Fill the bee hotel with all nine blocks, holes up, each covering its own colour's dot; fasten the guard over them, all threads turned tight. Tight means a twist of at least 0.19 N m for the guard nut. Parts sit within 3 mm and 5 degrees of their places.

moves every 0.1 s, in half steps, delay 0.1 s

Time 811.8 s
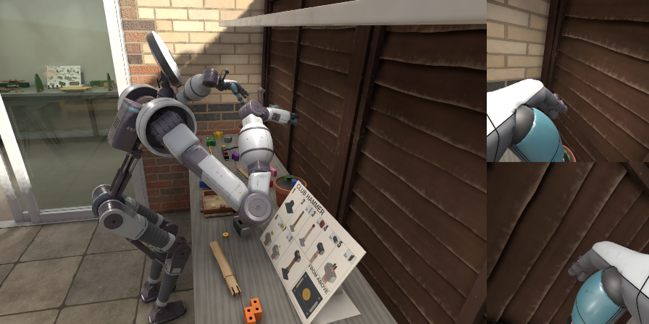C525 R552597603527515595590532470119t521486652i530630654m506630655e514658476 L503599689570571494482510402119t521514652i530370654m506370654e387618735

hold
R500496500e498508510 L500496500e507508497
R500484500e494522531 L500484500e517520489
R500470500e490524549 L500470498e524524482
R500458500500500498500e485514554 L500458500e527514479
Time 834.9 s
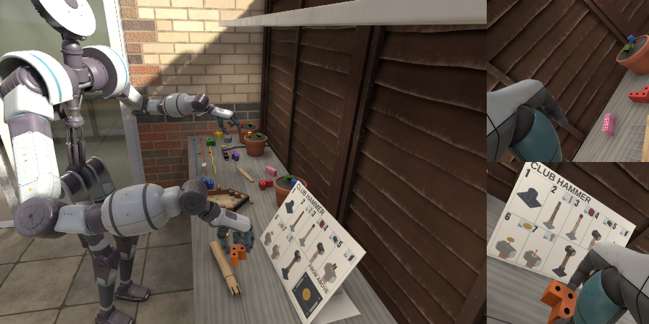C525 R497667440508600500600492501028t521524653i522590655m508556579e355634426 L486641659542590514411536529042t521485653i522400655m509445593e338620705

R466502605502514498500
R466502603502514498500
R466500603502514498500
R465500601502512498500e488536543
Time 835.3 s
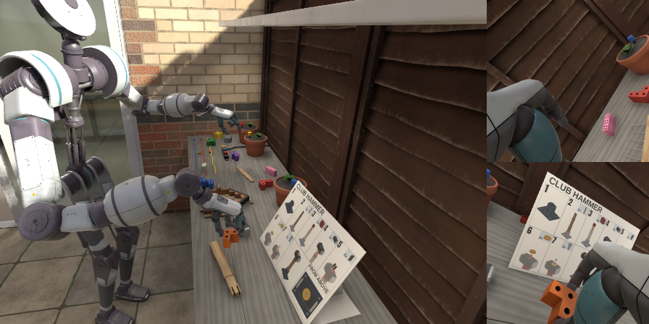C525 R490667461510600500599490491028t521524653i522590655m508556579e351643435 L486641659541590514411536529042t521485653i522400655m509445593e338620705

R467502601502512498500e491536547
R471504590500510498500
R473506579500508498500
R480506563500506498500
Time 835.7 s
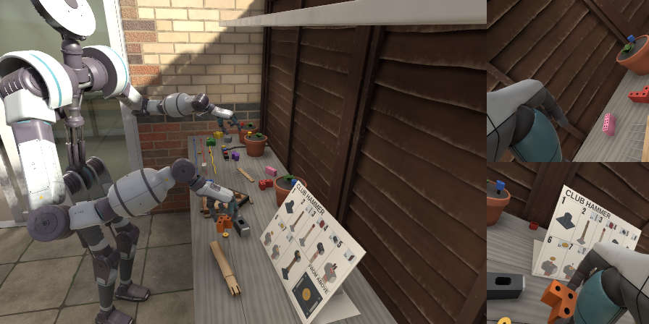C525 R484667481512599500598488483028t521524653i522590655m508556579e349650444 L486641659541590514411536529042t521485653i522400655m509445593e338620705

R484510550
R490510533
R493508518
R498506509
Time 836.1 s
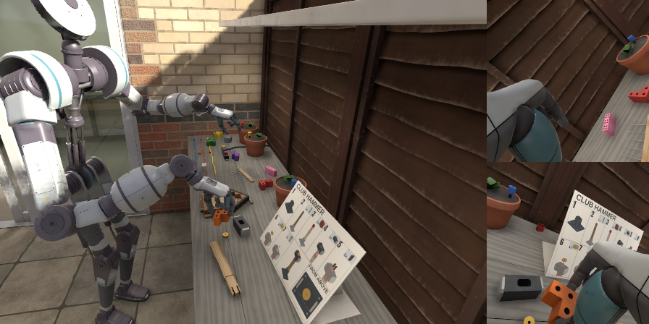C525 R481669490513599499597487481028t521524653i522590655m508556579e348653449 L486641659542590514411536529042t521485653i522400655m509445593e338620705

hold
hold
hold
B500500504
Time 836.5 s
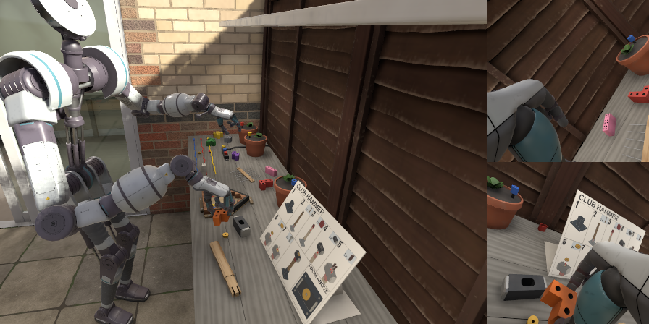C525 R480670490513599499597487481028t521524653i522590655m508556579e348653449 L486641659542590514411536529042t521485653i522400655m509445593e338620705

B500500515
Rt502514498i501486497 B500500532
B500501549
B500501562
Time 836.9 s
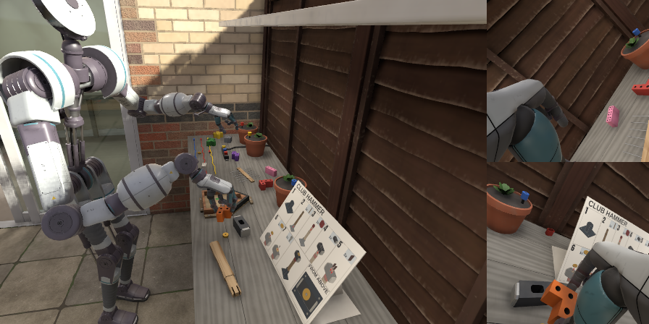C525 R485670503513599501599487489028t522523653i522589655m508556579e356653451 L478641671540590518409536522042t521485653i522400655m509445593e326620706

B501501569
R500498500500502500500 B501501572
R500500498 B501501571
B500500565
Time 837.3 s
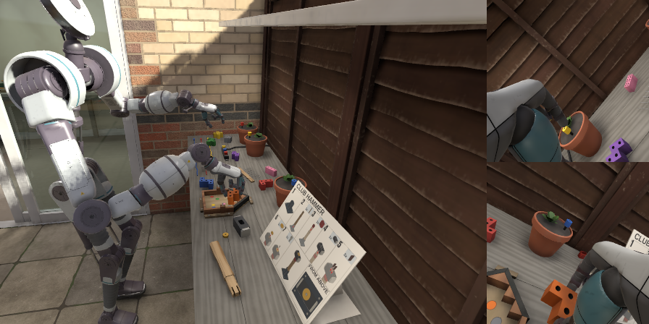C525 R493669537512599503599487508028t522523653i522589655m508556579e377653461 L452641701536590525407536504042t521485653i522400655m509445593e296620704

B500500554
B500500539
B500500522
hold
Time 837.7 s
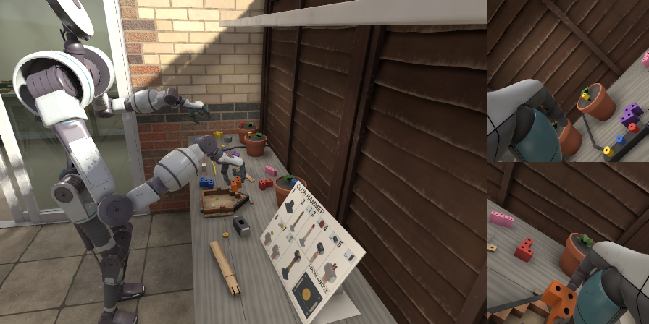C525 R493669558512599504597487520028t522523653i522589655m508556579e388653468 L433641715533590529407537492042t521485653i522400655m509445593e278620700

hold
hold
hold
hold
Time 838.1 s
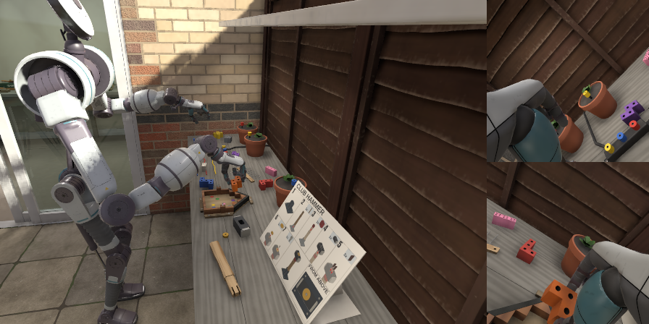C525 R494670557512599504597487519028t522523653i522589655m508556579e388653468 L433641715533590529407536492042t521485653i522400655m509445593e279620700

R500504502497500504500
R499512504496500509500
R501530504495500513500
R502546502493500513500
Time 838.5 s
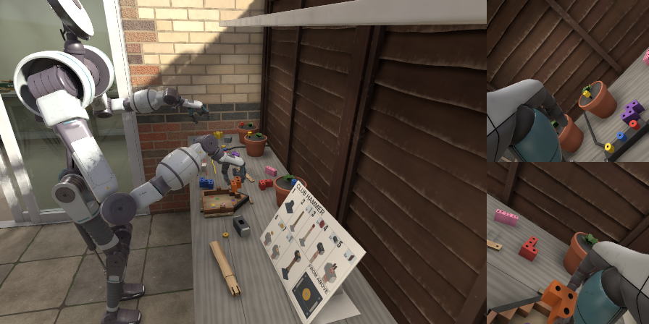C525 R493672558507600502598493520028t522523653i522589655m508556579e390653470 L433641715533590529407536492042t521485653i522400655m509445593e279620700

R502544502496498509500
R500530500497498505500
R500514500500500502500
hold
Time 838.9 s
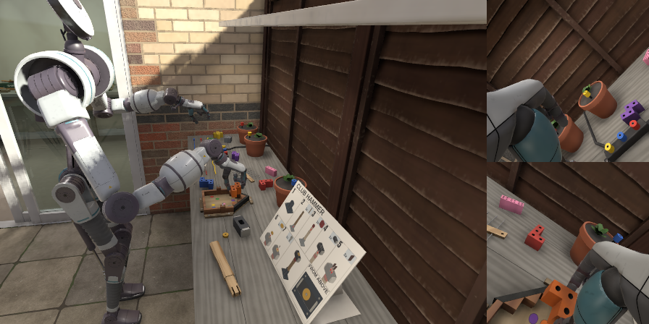C525 R493679558502600500598498521028t522523653i522589655m508556579e390653471 L433641715533590529407536492042t521485653i522400655m509445593e279620700

hold
hold
R500500500
R502504500498502500500
R504506501
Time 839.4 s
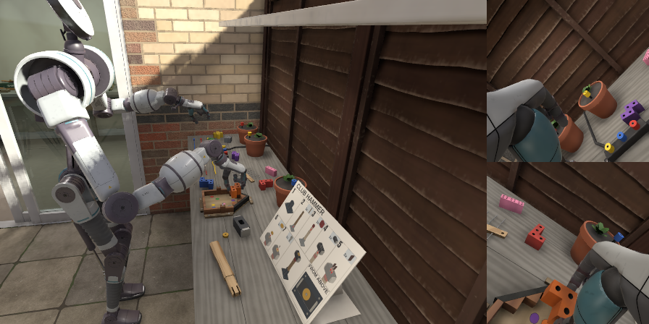C525 R494680558502600500598498520028t522523653i522589655m508556579e390653472 L433641715533590529407536492042t521485653i522400655m509445593e279620700

R504508501498502500500
R502508500
R500510500
R500512500
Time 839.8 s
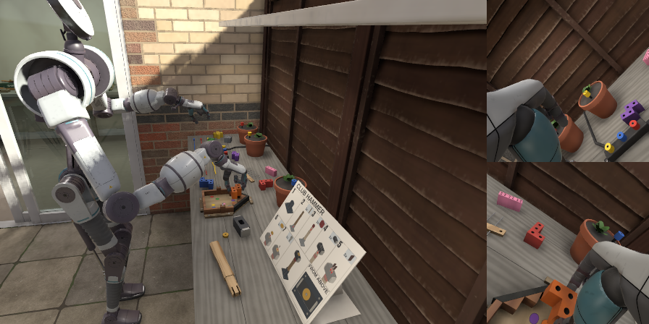C525 R494681558502600499598498519028t522523653i522589655m508556579e390654473 L433641715533590529407536492042t521485653i522400655m509445593e279620700

R500512498
R500512498t500514497
R500510500
R500510500
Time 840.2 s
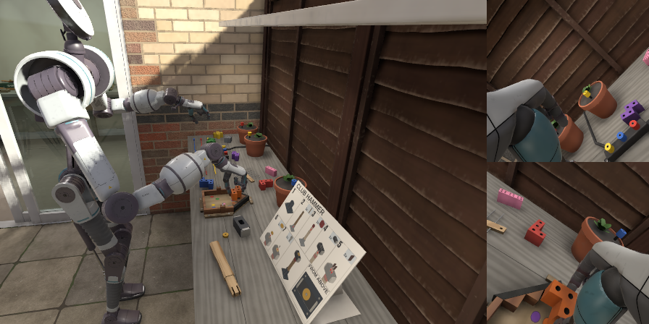C525 R494684558502600499598498519028t522523653i522589655m508556579e389654473 L433641715533590529407536492042t521485653i522400655m509445593e279620700

R500508500
hold
R500504500
R500504500
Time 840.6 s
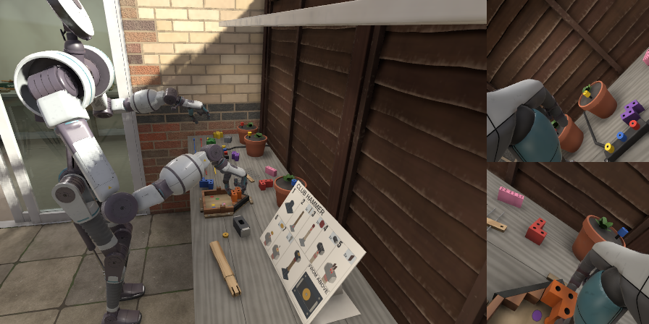C525 R494685558502600499598498519028t522523653i522589655m508556579e388654473 L433641715533590529407536492042t521485653i522400655m509445593e279620700

R500506500
R502506500
R502508500
R500510500
